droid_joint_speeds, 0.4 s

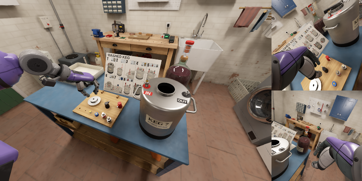R joints 117 95 -58 122 -78 64 -152, 435 -314 392, 17 32 -93, 97 10 21, 20, tips 15 29 125, 24 64 125, 6 64 125, -10 40 66. L joints 73 100 -50 123 96 -45 -5, 419 345 201, 1 0 -100, -88 48 -1, 21, tips 15 -29 125, 24 -64 125, 6 -65 125, -10 -40 66. Torso joints 396. Base. Head 18 43. Camera 176 26 522, 70 23 -68, 32 -95 0

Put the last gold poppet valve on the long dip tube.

[0.00, 0.00, 0.00, 0.00, 0.00, 0.00, 0.00, 0.79, 0.000, 0.000, 0.000, 0.000, 0.000, 0.000, 0.000, 0.000, 0.000, 0.000, 0.000, 0.000, -0.14, 0.09, -0.59, -0.23, -0.15, 0.65, -0.09, 0.78, 0.000, 0.000, 0.000, 0.000, 0.000, 0.000, 0.000, 0.000, 0.000, 0.000, 0.000, 0.000, 0.001, 0.000, 0.000, 0.000, 0.00, 0.00]
